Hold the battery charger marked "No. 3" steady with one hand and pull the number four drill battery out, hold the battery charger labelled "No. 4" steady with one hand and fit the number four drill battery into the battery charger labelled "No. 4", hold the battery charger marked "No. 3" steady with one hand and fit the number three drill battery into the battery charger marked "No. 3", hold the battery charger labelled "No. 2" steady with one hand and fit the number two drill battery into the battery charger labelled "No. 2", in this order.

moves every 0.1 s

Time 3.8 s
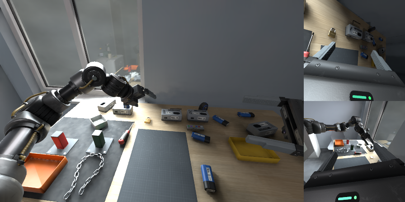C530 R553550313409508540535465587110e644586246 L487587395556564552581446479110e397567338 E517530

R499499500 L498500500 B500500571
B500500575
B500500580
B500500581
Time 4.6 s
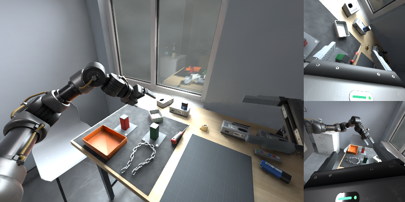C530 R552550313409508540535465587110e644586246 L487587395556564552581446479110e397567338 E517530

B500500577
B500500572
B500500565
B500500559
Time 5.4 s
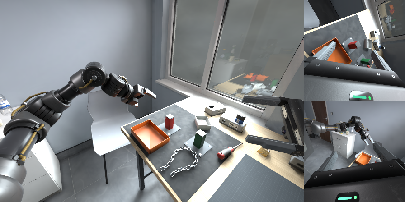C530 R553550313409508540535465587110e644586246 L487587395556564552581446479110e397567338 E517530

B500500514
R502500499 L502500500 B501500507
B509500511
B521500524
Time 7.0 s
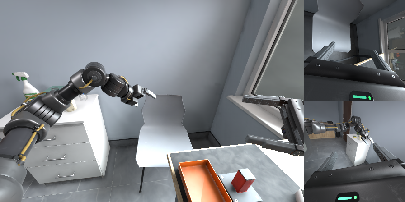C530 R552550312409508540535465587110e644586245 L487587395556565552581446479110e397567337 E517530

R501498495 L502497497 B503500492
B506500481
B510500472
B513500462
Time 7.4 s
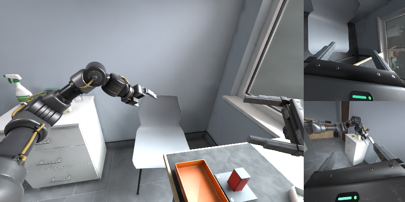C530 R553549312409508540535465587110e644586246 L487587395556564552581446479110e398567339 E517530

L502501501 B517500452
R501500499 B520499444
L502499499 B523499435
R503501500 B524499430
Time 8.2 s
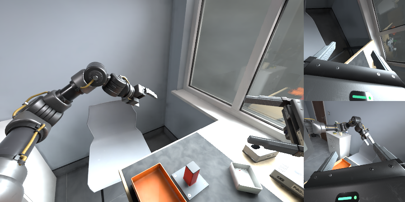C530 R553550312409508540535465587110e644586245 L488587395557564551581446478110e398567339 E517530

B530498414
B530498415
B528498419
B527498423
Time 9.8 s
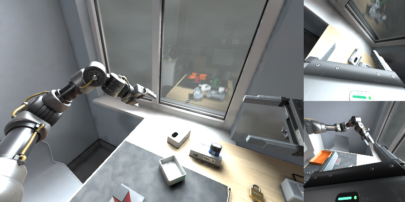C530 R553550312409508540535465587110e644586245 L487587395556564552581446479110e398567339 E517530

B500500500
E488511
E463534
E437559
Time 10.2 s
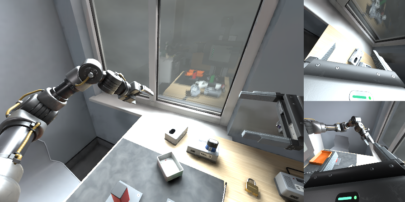C532 R549549315407508536531465588110e643585252 L480586395554564554582446483110e393566334 E515532

E425570
E436560
hold
hold
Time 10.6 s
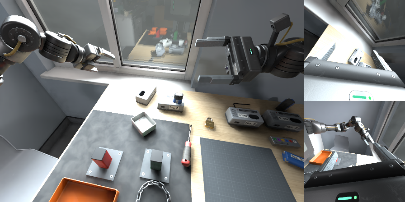C547 R523543328401508510507465593110e631580293 L435580387537564567584446505110e367560305 E499547

hold
hold
hold
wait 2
R500501500499500499465 L502500499499500499500
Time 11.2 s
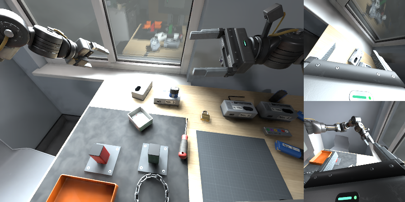C548 R521543329401508508505465594110e630579296 L432580385536564568584446507110e366560302 E498548

R500503502497500498500 L506500499498499498500e502494502
R500506504493500496500 L514500497494497496500e505488506
R500510506489500494500 L523501495491496494500e510482510
R500514508486500492500 L531502493488495491500e515478513
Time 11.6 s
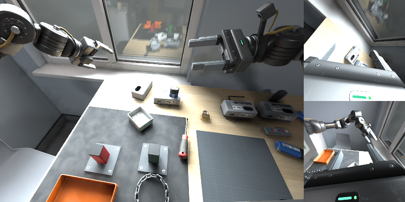C548 R521546331401515506503475597075e629577297 L438580384538568563580441516110e368556304 E498548

R500516510484500491500e498492505 L534503493486494490500e518477514
R499517510483500490500e492488513 L535504492485493490500e521481515
R499516510482501489500 L535504492485492491500e523481515
R499516510483502489500 L536505492484492491500e524486515
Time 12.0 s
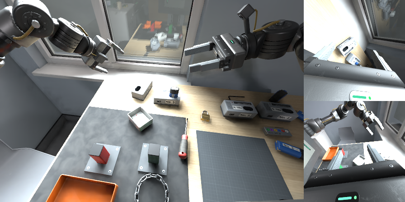C548 R521552335404529502501499600075e626572302 L453582381541574553568436536110e376548310 E498548

R500517510483503489500 L535506492484492491500e524488514
R500516510484503489500 L535508492484492492500e526489514
R500516510484504489500 L535508492485492493500e527493514
R500517510484504488500 L535510492484492493500e528497514
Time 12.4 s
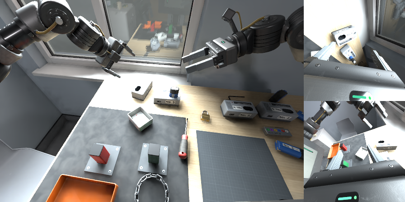C548 R521559339410543498507521597075e622567307 L467585378545580541556440557110e386544316 E498548

R501517510484505488500e493476509 L534512492484492493500e528495512
R501516510485505488500e497470506 L533514492484491494500e527496511
R501516510485506488500e495471506 L533514491484491494500e529500511
R501516510485507488500e491473508 L532516492484491495500e528499509
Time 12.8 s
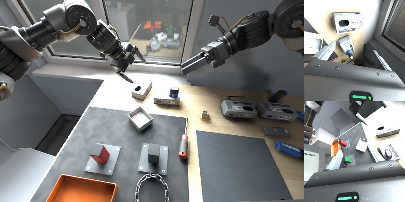C548 R521566343418556493519539590075e620557310 L480590375547584528543451576110e397543320 E498548

R501517511485507487500e490473508 L531518493484491496500e527501509
R501516511486508487500e489470507 L529520493484490496500e530505509
R501516510487508487500e488469506 L528522492483490497500
R501516510487509487500e487471506 L526524493483490497500
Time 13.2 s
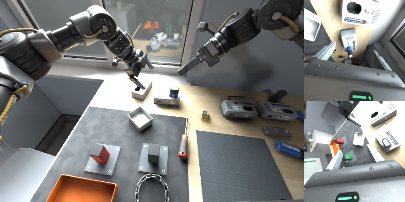C548 R522573347428568489536551578075e616546313 L492599372548586515530468590110e409545324 E498548

R501516510487509487500e484472507 L525525493484491497500
R501516510488509487500e481475508 L523527494484490498500
R500515510489509486500e479474508 L520528494484490499500
R501515510489510486500e478474507 L517527495485491500500
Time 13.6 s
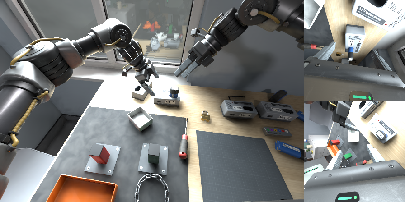C548 R522579351439578485555555563075e608536316 L500610370550587501516489598110e421551326 E498548

R502515510490511486500e476475507 L514524495487493500500
R502516510490511486500e474479507 L509516497492495500500e516504501
R501516510491511486500e471480508 L504509498495497500500e506499500
R501515510491511486500e470483508 L501502500
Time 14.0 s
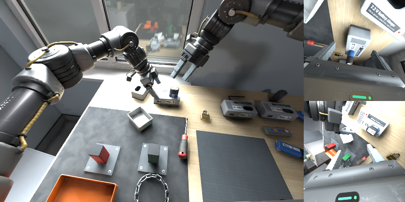C548 R523585355452586482573550546075e598527319 L504616369550587495510500599110e428553327 E498548

R501514510492512486500e468482507
R502515510492512485500e466484507
R502515511493512485500e464486506 L500500500
R501515511494512485500e462490507
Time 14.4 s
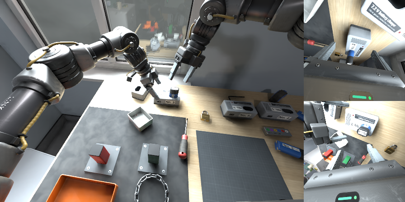C548 R523591360467592478588538527075e585521322 L504616369550587495510500599110e428553327 E498548

R501515510494513485500e462493506
R501514510495513485500e461495505
R502515510496513485500e460498505
R502515511496513485500e457502505
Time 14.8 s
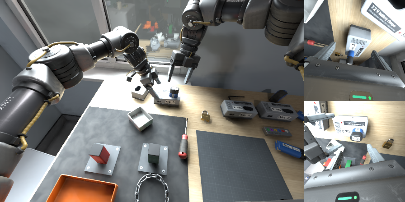C548 R524597364482595476598520508075e569519324 L504616369550587495510500599110e428553327 E498548

R502515511496513485500e455505504
R502513510497512486500e456508503
R501511508498510488500e463509501
R501507505499506492500e475506500
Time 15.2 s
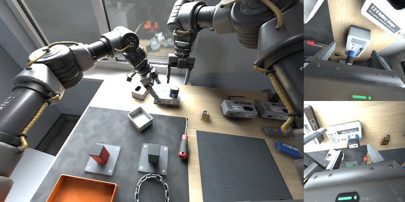C548 R525602368495596474600503492075e552521325 L504616369550587495510500599110e428553327 E498548

R501504503500503495500e485505500
hold
R500501500
hold
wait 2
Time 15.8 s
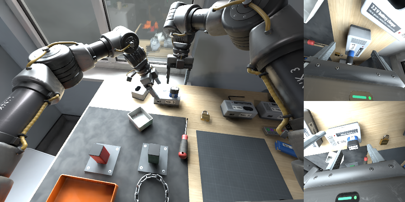C548 R525603368497597474600500490075e548523325 L504616369550587495510500599110e428553327 E498548

R500501499500501500490 L500501500500500501490
R500504499 L499503501501500503500
R499510498 L498506502501501507500
R498516498500501500500 L497509504501501512500e527486500
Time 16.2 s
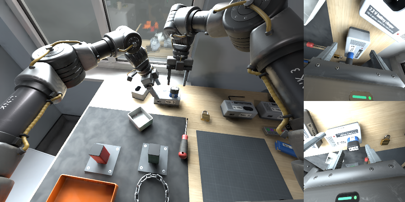C548 R525606368497597474599500489065e550524326 L503617369544590495511500599100e431552327 E498548

R497520497 L497513505502502515500e537483497
R498522496500502500500 L498516505502502515500e539487496
R498522495 L499518504502501511500e532499495
R498521494 L499520502501500507500
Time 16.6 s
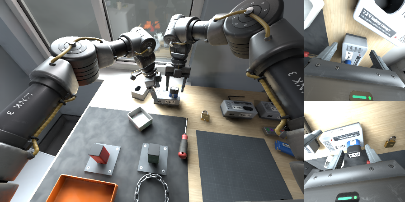C548 R523614366497597474599500487065e552529328 L502624371528596497513500599100e444548325 E498548

R498517494 L500520500
R498515494 L501518500
R500510496 L501513500
R500505498 L501507500
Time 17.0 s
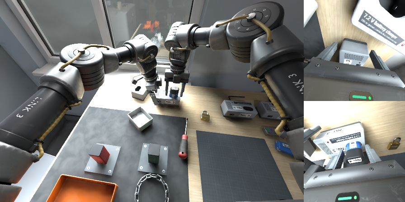C548 R523620364497597474599500487065e555532329 L503630371526596497513500599100e448552325 E498548

hold
hold
R500500500500500500460 L500500499500500500460
R500500500500500500460 L500500500500500500460
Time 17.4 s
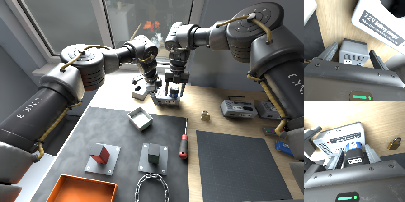C548 R523620364497597474599500487065e555532329 L503631371526596497513500599089e448553325 E498548

R500500500500500500460 L500500500500500500460
L500500500500500500460
R500500499500500500460 L500500500500500500490
R500500499500500500490 L500500500500500500490
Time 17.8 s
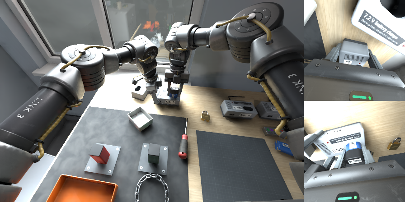C548 R523620364497597474599500487045e555532329 L503631371526596497513500599075e448553325 E498548

R500500499500500500490 L500500500500500500490
R500500500500500500490
hold
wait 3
R500499500 L500501500500500501500
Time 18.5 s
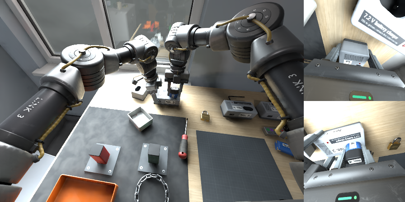C548 R523620364497597474599500487045e555532329 L503631371526596497513500599075e448553325 E498548

R500498500 L500503500501500502500
R500496500
R500493500
R500488500
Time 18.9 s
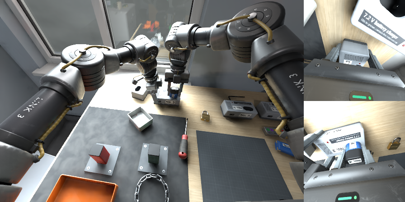C548 R523619364497597474599500487045e556532329 L503631371526597497513500599075e448552325 E498548

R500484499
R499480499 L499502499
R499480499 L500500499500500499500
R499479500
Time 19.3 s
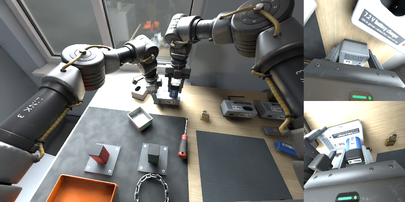C548 R523612364497597475599500487045e555528327 L503631371525597497513500599075e448552325 E498548

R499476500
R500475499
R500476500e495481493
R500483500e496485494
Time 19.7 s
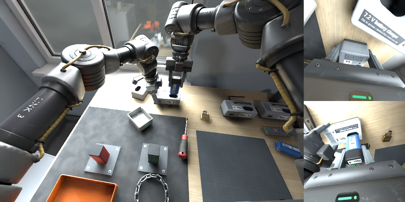C548 R523603364497597474599500487045e554521325 L503631371525597497513500599075e448552325 E498548

R500489500e497490496
hold
hold
hold
R500498500500501500500 L500500499500500499525
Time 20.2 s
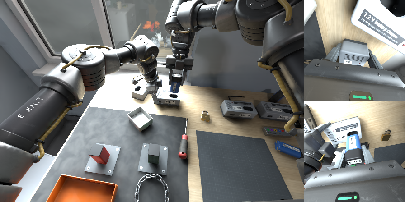C548 R523601364497597474599500487045e553519324 L503631371525597497513500599075e449552325 E498548

R499497500500503500500
R498493502501507499500
R497491503502512498500 L500499500
R496488505503516498500 L500497500
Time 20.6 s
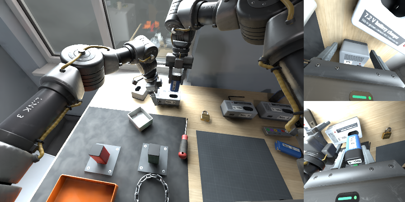C548 R523599365496597476598499478045e553518324 L503631371526596497513500599100e448553325 E498548

R496487505503518498500e504492497 L499494500
R495487507502518498500e501493496 L498486500
R494487507502519499500e499495498 L496477500
R493488508502519499500e499496498 L494468501e493475499
